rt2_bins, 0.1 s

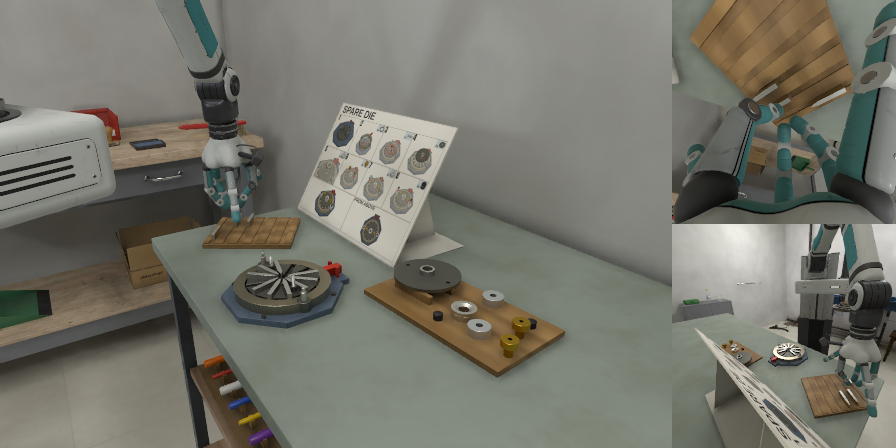R 632 229 69, 7 4 -100, -50 86 0, 14, tips 0 -15 146, 113 -36 130, 9 12 147, -9 13 147, -113 -37 129. Base. Camera -108 -552 433, 76 53 -37, 56 -83 -3

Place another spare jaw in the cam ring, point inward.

0 128 128 128 128 128 128 232 128 128 128 128 128 128 128 128 128 128 128 128 128 128 128 128 128 128
